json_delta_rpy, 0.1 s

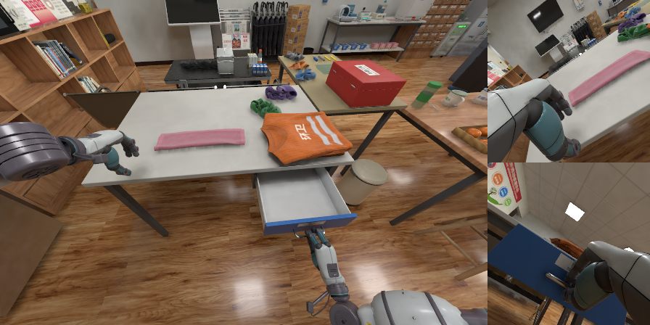R 415 -298 653, 87 0 -49, 49 -1 87, 0, tips 21 48 152, 29 63 153, 6 63 153. L 623 338 942, 17 0 -99, -99 0 -17, 53, tips 22 -21 153, 30 -94 155, 6 -94 154. Base. Head -6 49. Camera 227 -9 1350, 65 -6 -75, -10 -100 0

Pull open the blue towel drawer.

{"right": {"position": {"x": -2.2, "y": 0.0, "z": 0.0}}}
